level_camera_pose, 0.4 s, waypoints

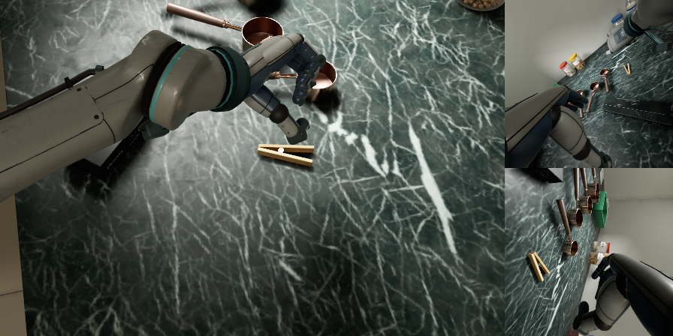R 90 661 527, 76 64 -14, 19 0 98, 25, tips 16 17 107, 16 79 105, 6 36 87, -9 32 78, -18 32 70. L -222 585 658, 0 100 0, -94 0 -34, 93, tips 15 10 122, 21 -103 119, 4 -105 123, -13 -106 119, -28 -102 98. Camera 779, 3 83 56, 100 -3 0
R522665382576564486519500598025t500500500i500500500m500500500r500500500l500500500 L445646414500600500406500466093t500500500i500500500m500500500r500500500l500500500

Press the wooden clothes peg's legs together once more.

R522665382575564485520500598025i499500500r500500499l500500501 L445646415
